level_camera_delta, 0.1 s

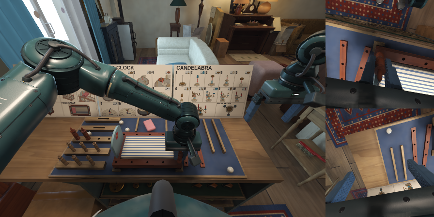R 331 291 288, 1 100 0, -100 1 2, 110. L 64 451 244, 0 100 0, -100 0 0, 19. Base. Head 0 41. Camera 556, 0 66 75, 100 0 0

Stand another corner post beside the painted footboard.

R500500500 L500506500500500500481 B500500500 E499499
